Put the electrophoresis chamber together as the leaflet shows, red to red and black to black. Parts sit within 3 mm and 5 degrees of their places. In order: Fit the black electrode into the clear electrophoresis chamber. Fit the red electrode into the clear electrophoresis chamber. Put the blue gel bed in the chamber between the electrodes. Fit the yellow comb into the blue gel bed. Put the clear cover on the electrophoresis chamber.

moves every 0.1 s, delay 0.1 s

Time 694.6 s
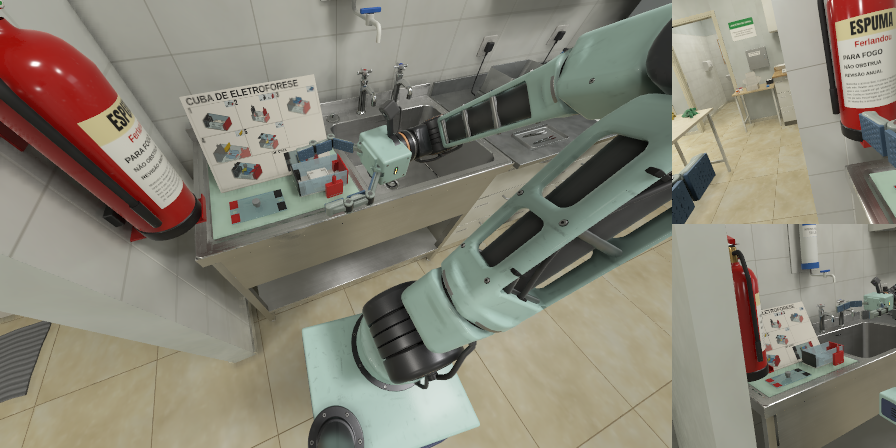C555 R489572326408507461460496592138e567510288

hold
B501502500
B504506500
B508511500
B512517500
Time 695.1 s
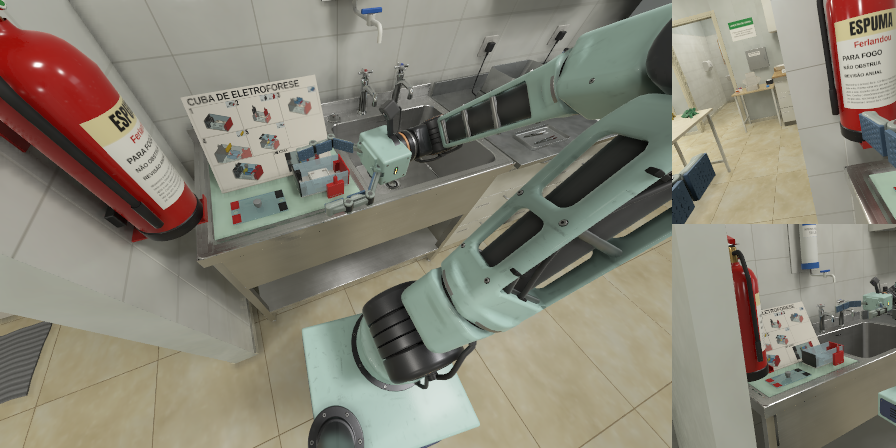C554 R489572326408507461460496592138e568510288

B515523500
B518527500
B521531500
B522533500
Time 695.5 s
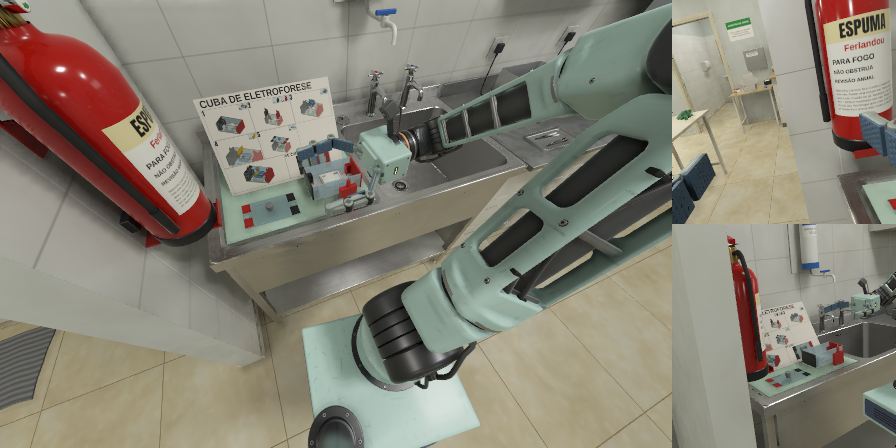C555 R489572326408507461460496592138e569510287

B523535500
B524536501
B523535501
B522533500
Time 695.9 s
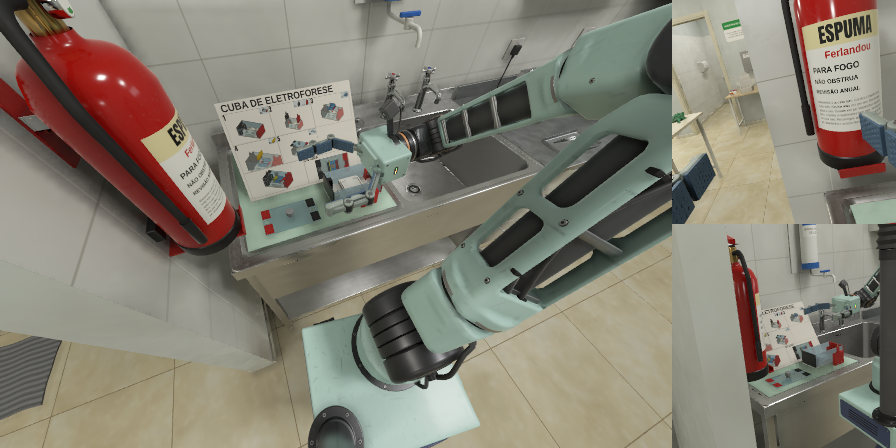C555 R489572326408507461460496592138e570510287

B521531500
B519528500
B517525500
B514520500
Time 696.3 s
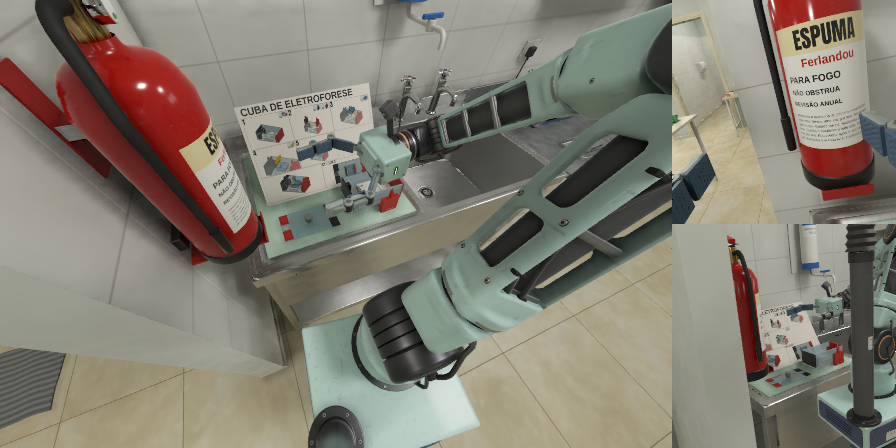C555 R489572326408507461460496592138e569510287

B510514500
B506509500
hold
hold
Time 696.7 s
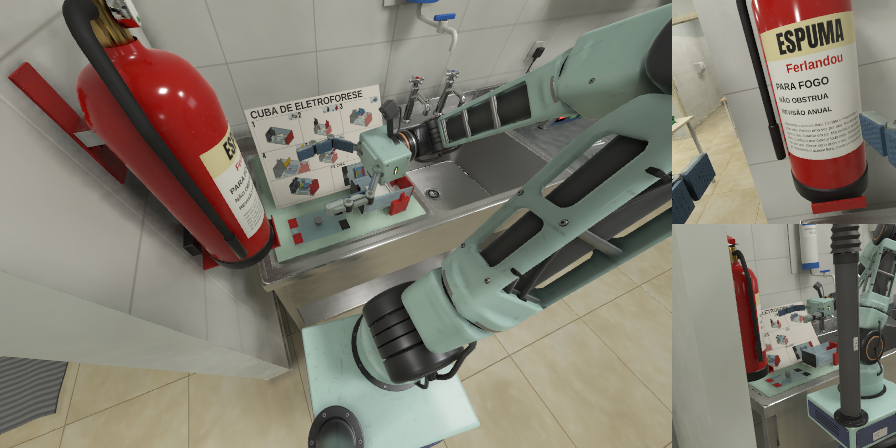C555 R489572326408507460460496592138e568510288

hold
hold
hold
hold
R499501502
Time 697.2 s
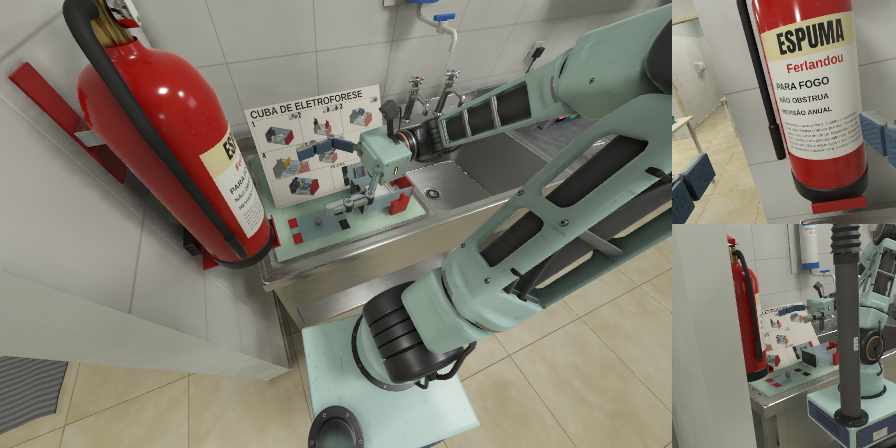C555 R489572326408507461460496592138e568510288

R496502506501501499500
R493504511502502498500
R490506517504503497500e501502505
R486507524505505496500e502503507
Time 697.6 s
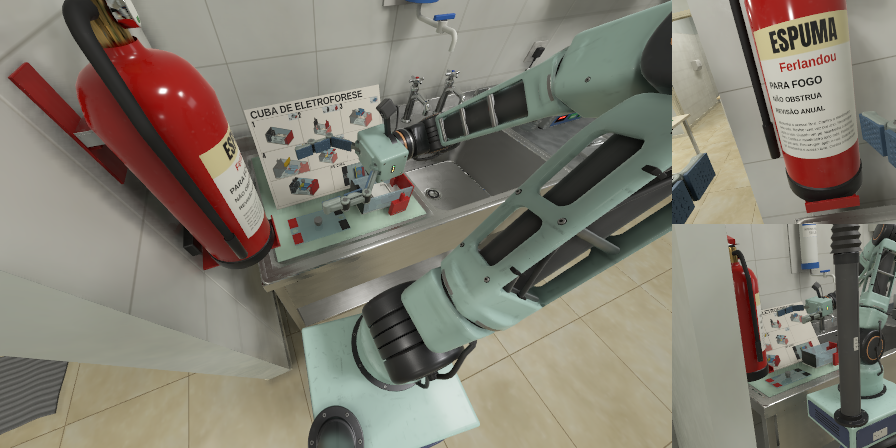C555 R488573329408509462461495592138e567510289

R483507530505507496500e501503509
R479508535506508496500e500504511
R476508542507509495500e499505513
R473505547508511495500e498505514
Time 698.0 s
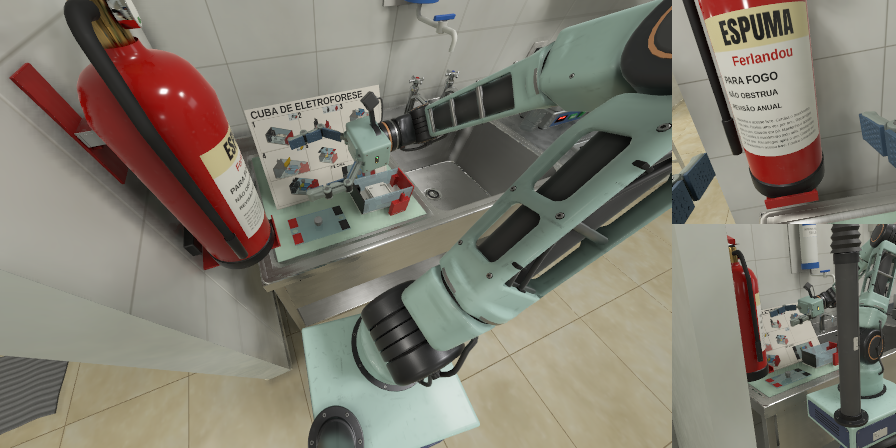C555 R480576341406517471469490594138e568513294

R470502552508513495500e497505516
R467500558508514496500e496506518
R465496563508516497500e494507520
R464491566508518497500e493507520
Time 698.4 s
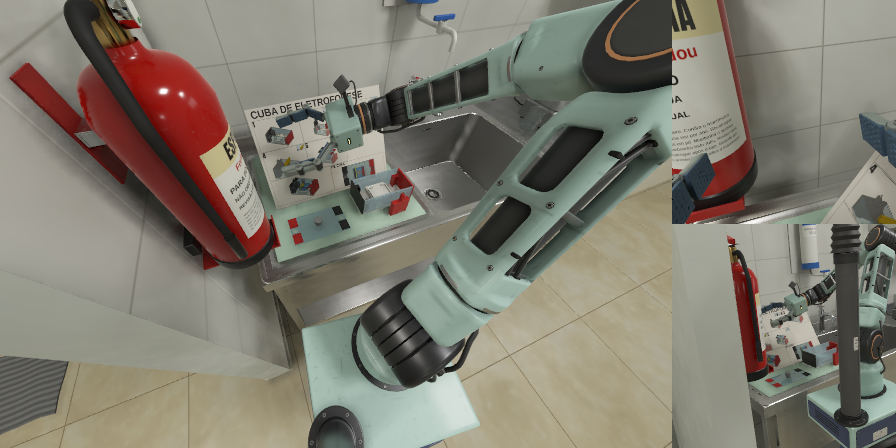C555 R467577364404525489483481597138e568516303

R463487567507520498500e492508521
R463483568506521500500e490509522
R464480568505522501500e488511524
R466478566503523502500e486511524
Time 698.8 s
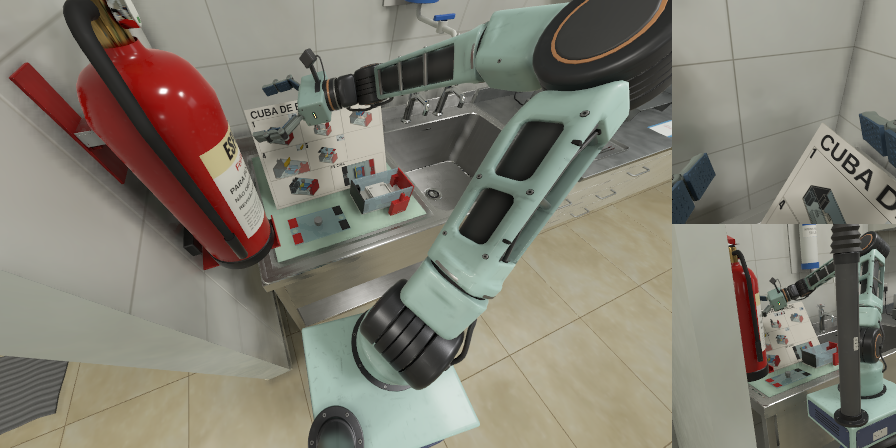C555 R452572392405528516508472596138e564520313

R470477563501524503500e484512524
R473477560499525504500e483514525
R476480554497525504500e481516525
R479484549495524504500e479517526
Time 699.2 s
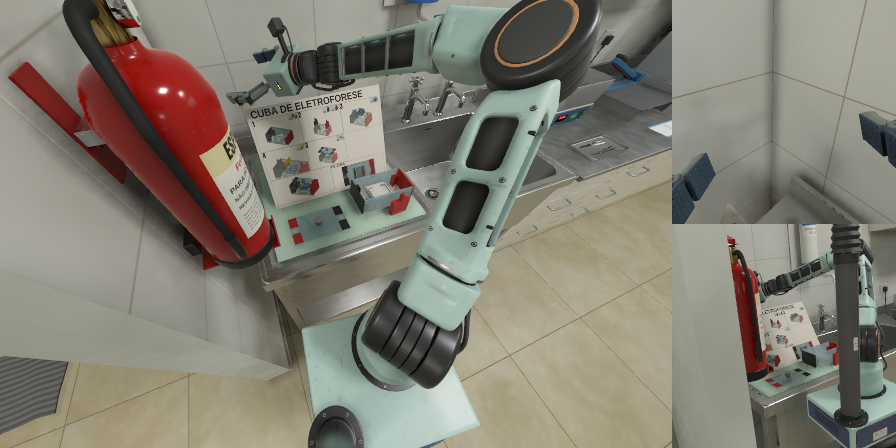C555 R438563420415524547540472587138e555525324

R483489543493524505500e477519526
R486496536491524504500e476520525
R489500530490523504500e474521523
R491507522489522503500e471518520
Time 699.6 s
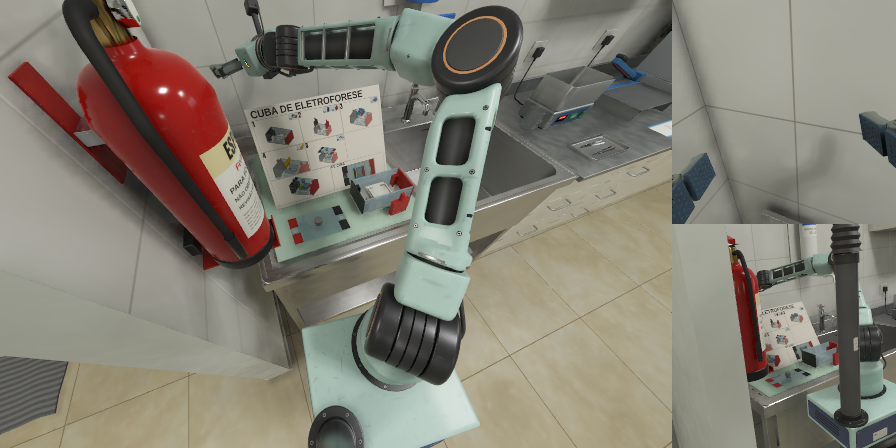C555 R430558438434526570569484571138e545531334

R493513515488521502500e469516516
R494518507487520501500e468514513
R495522500486519500500e469515511
R496524494486517499500e470513508
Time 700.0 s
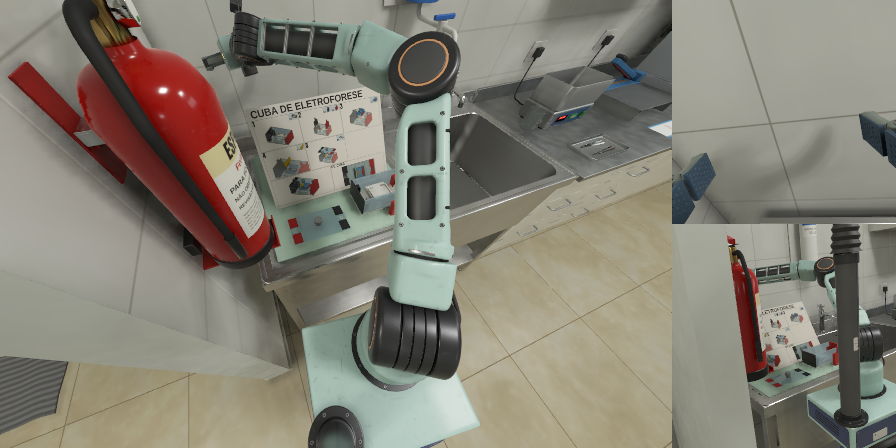C555 R427564445457539581588497548138e532538341

R497526490486515499500e471511506
R498525486487514498500e473510504
R498524483488512497500e474510503
R499522482489511496500e476510502
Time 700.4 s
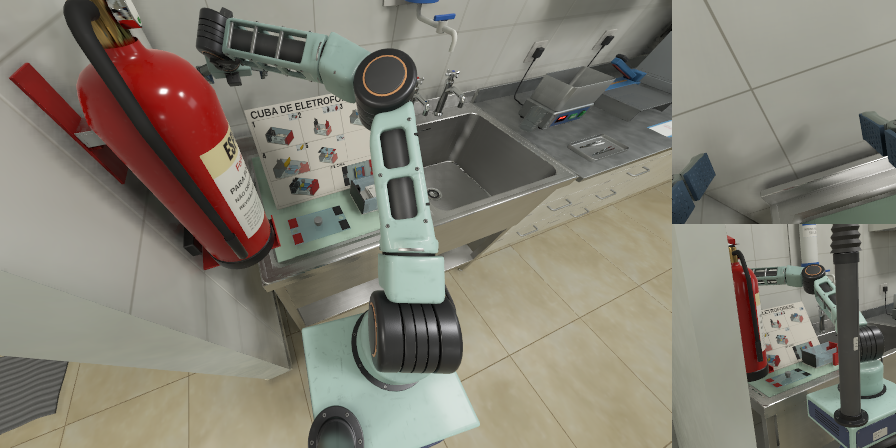C555 R425575441476556579596504526138e520543344

R499520482490509497500e479508501
R499518483491507497500e482507500
R500514485493506497500e485506500
R500511488494505498500
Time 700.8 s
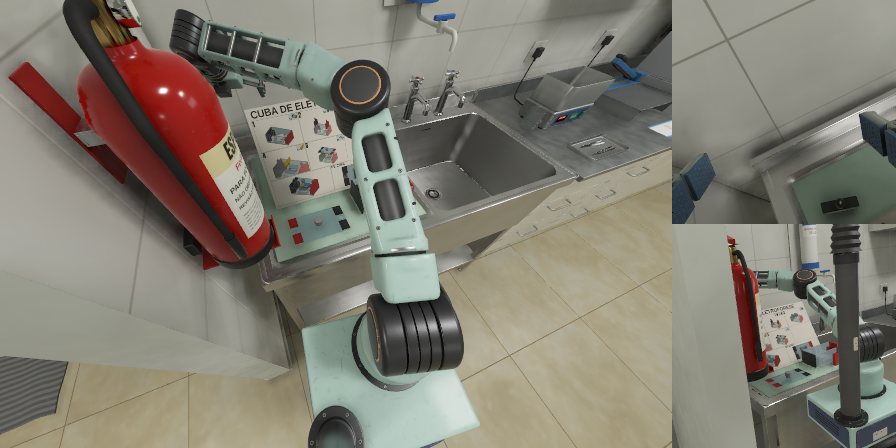C555 R425583433489569572599502513138e511547345

R500508491495503498500
R500504495
R500501498499501499500
hold
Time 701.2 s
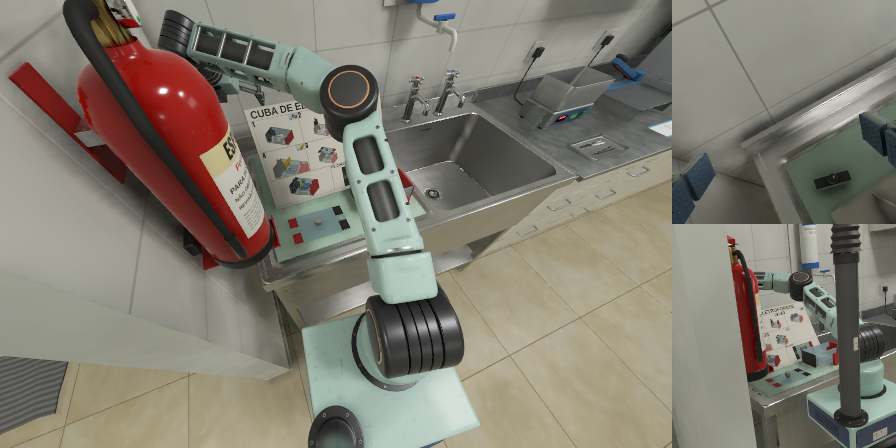C555 R425587429495574567600500508138e507548345

hold
hold
R498504500498501500460
R496509499496502500460
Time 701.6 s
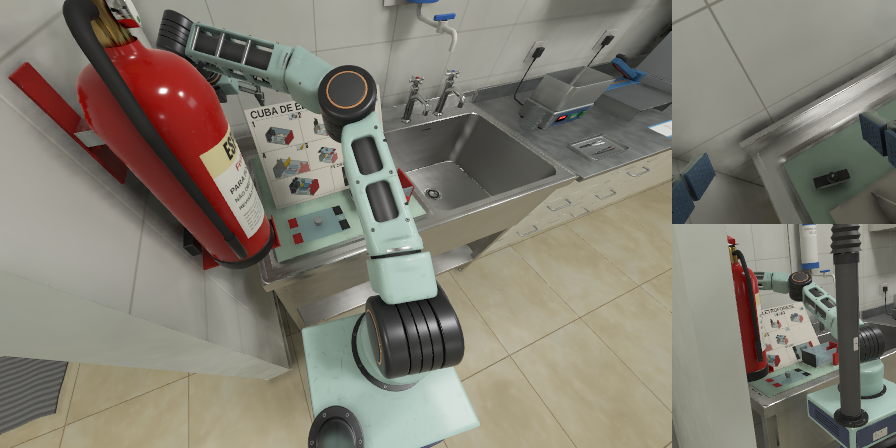C555 R425587429496574567600500507138e507548344

R494517498493505500460
R494523497491508500460
R495529495491511500460
R499530495494514500460
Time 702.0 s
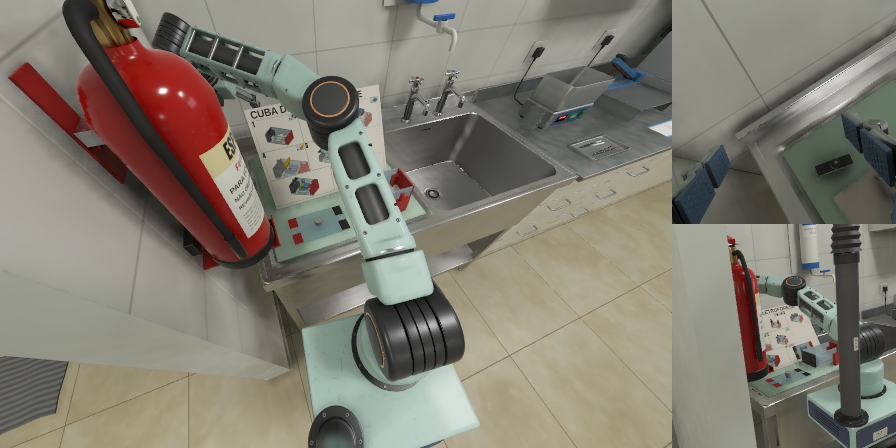C555 R423594428500580560600500500106e498553344

R504527496497516501460
R509524497500517500472
R513521497501517499500
R513519497502516500500
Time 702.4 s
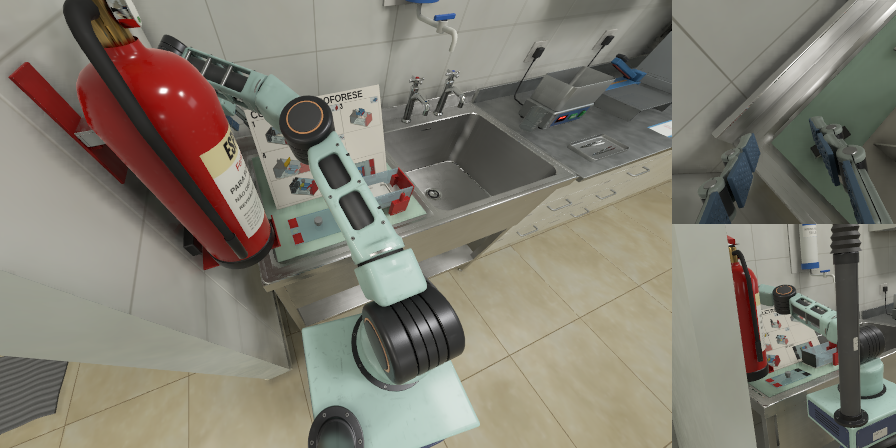C555 R424606427513584553597500477050e489559343

R512514498502512500500
R508509498501507499500
R504504499500503499500
R501501500500501500500
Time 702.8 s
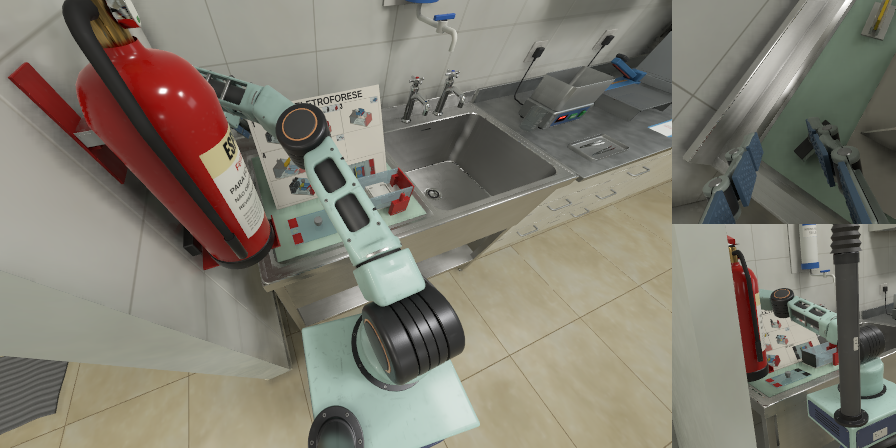C555 R429612426523582552591500459049e488562343

R500500500
hold
hold
hold
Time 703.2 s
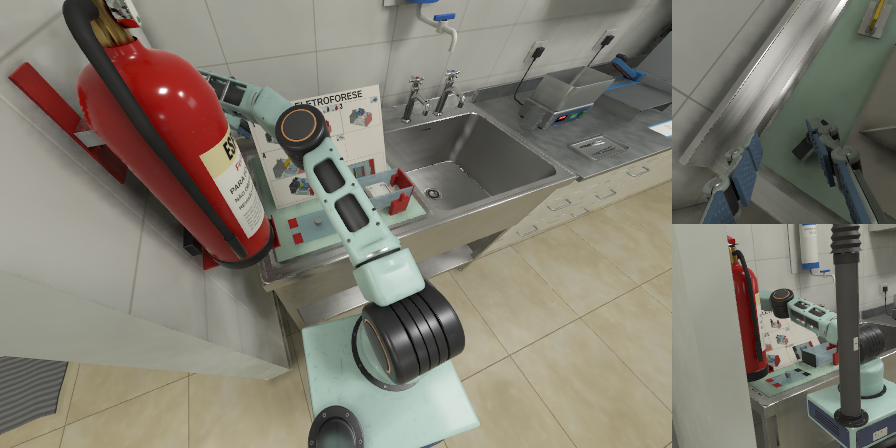C555 R429613425523582552591500458049e488562343

R503503500500502500500
R506506499501505500500
R509511499501509499500
R512515498501511499500
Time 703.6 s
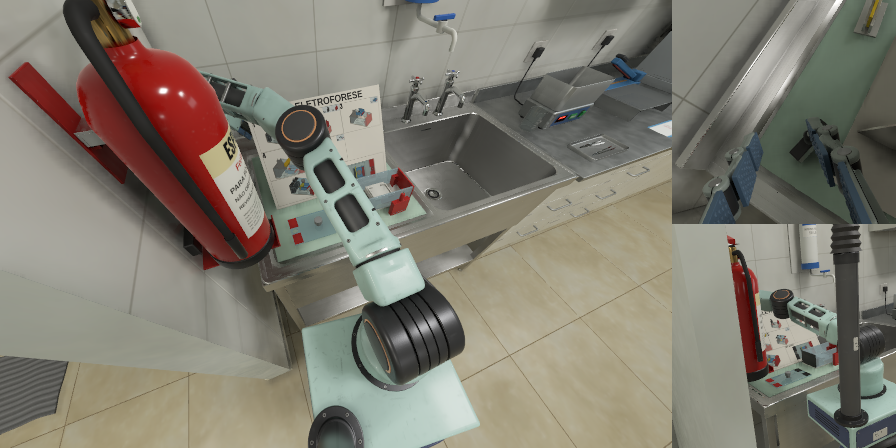C555 R430614425525582551589501455049e488563343

R511518498501510499500
R511517499501508499500
R506513499500506499500
R503510499500503500500
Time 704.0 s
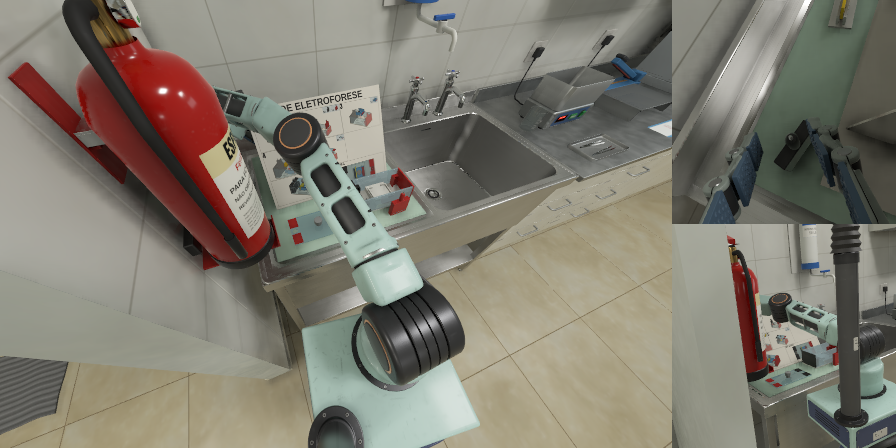C555 R435621425533581548582500443049e486566344

R501505499500501500500
R501501500
R500500500
R500500500500500500460
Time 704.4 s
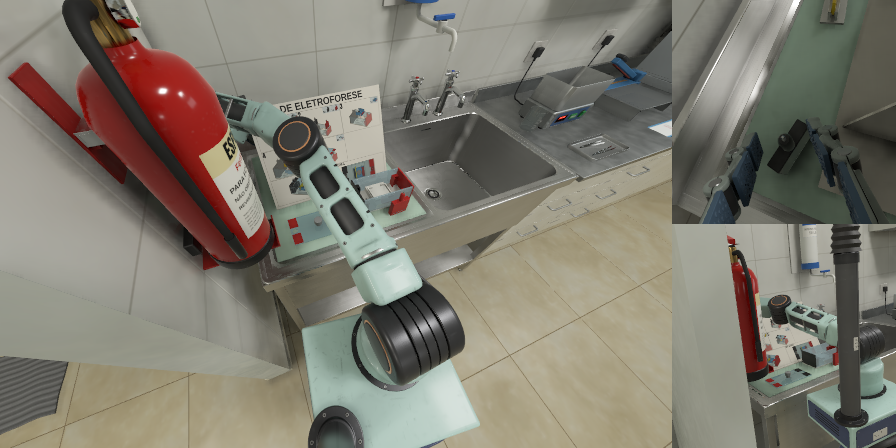C555 R436623424535581547580500440049e485568344

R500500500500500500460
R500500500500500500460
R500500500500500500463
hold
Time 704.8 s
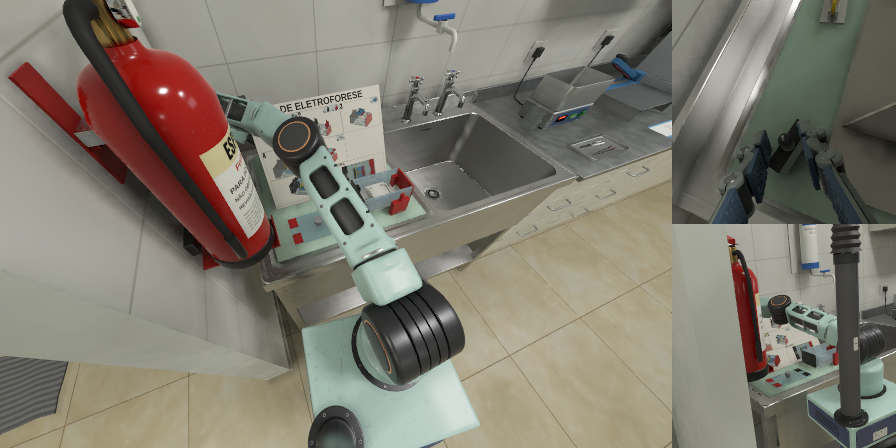C555 R436624424535581547580500440024e485568344

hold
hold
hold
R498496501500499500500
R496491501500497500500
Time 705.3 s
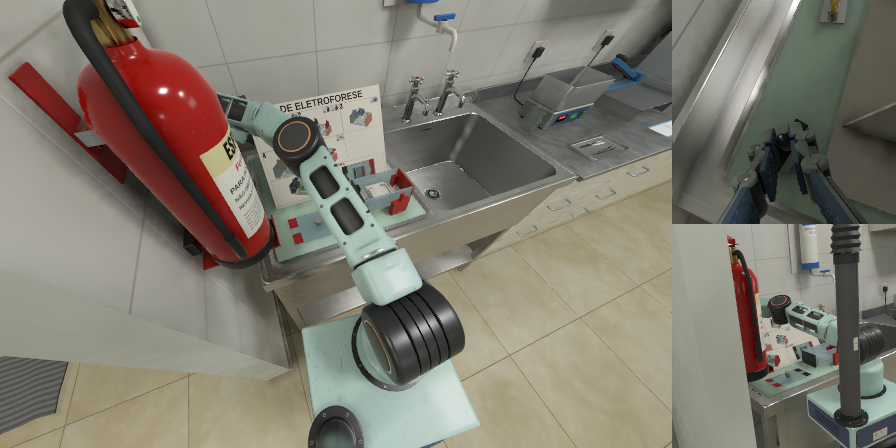C555 R436623424535581547580500441013e485568344

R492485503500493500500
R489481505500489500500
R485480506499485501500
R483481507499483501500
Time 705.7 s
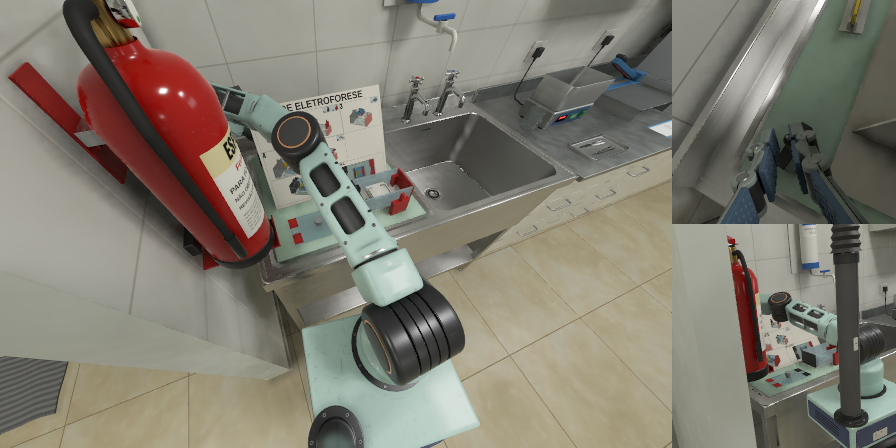C555 R432617426529581551587500451013e486565343

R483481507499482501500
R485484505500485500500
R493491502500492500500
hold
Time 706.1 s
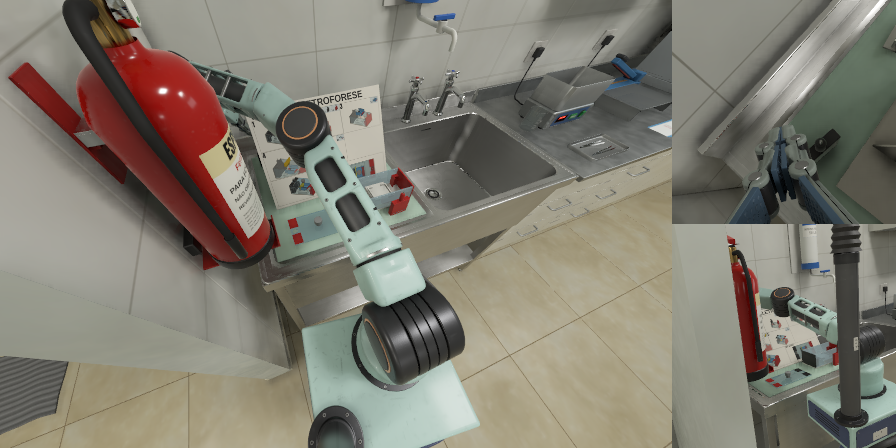C555 R425609428516582555596500473000e488561343

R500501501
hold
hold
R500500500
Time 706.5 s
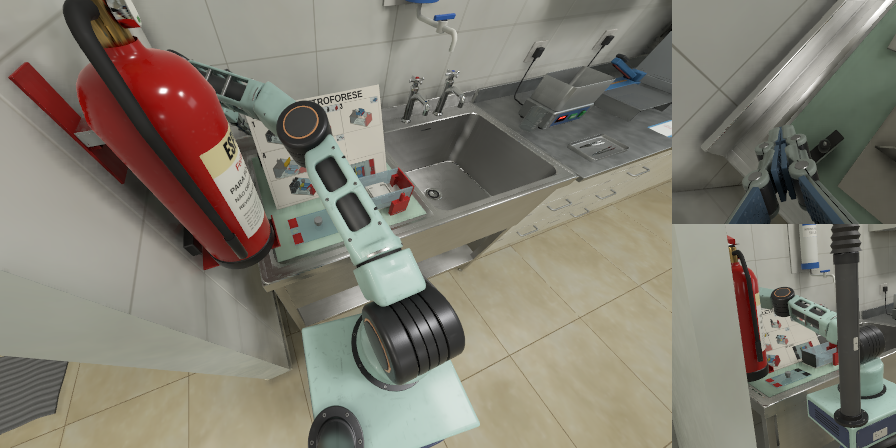C555 R425609429515582555596500473000e489561343

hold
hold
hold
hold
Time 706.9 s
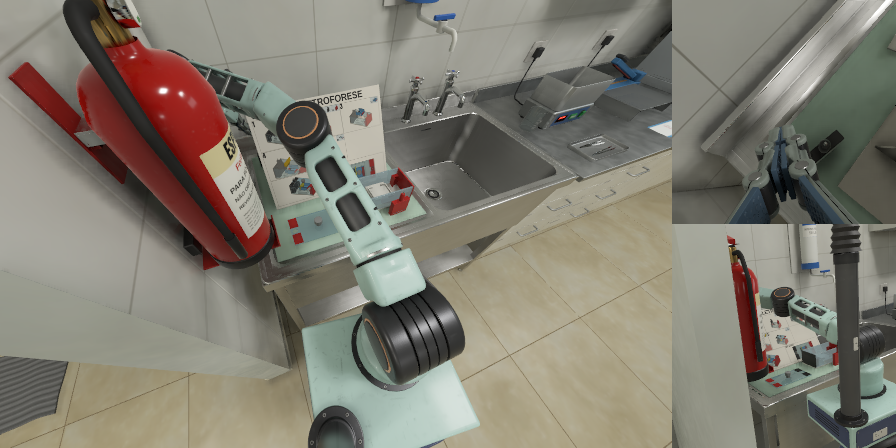C555 R425609429515582555596500473000e489561343

hold
R500500500500500500540
R500500500500500500540
R500500500500500500540
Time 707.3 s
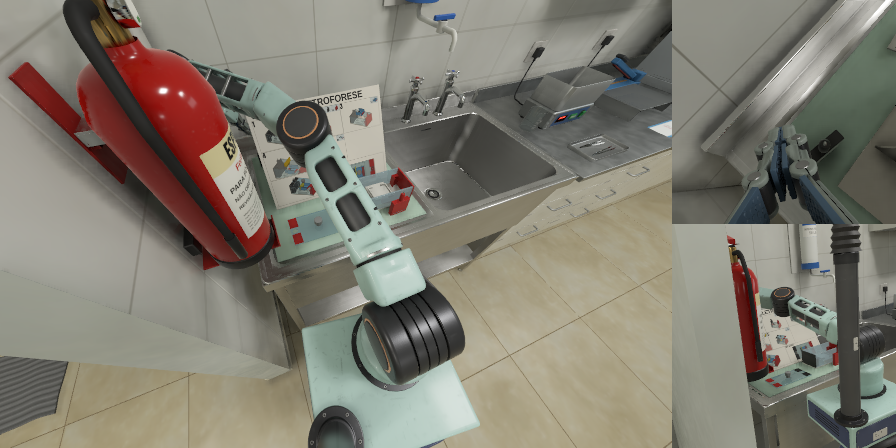C555 R425609429515582555596500473003e489561343

R500500500500500500540
R500500500500500500529
hold
hold
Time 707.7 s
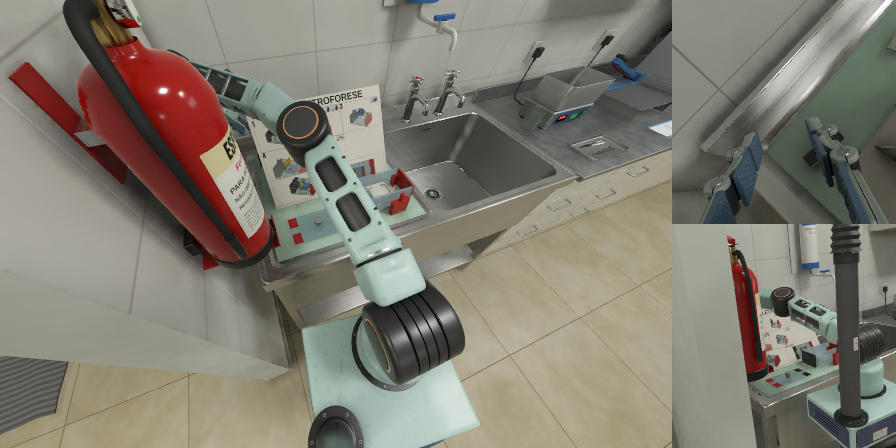C555 R425609429515582555596500473049e489561343

hold
R501500501
R503502503501502500500
R505506505502504499500
R509512508503508499500
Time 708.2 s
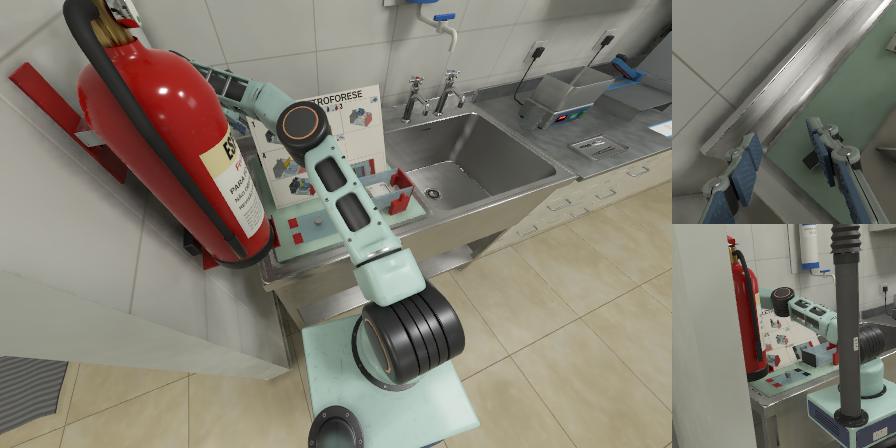C555 R426610429517581556596500471050e488561343

R514516509504511499500
R516518502503513499500
R515519492501514500500
R510517485498511501500
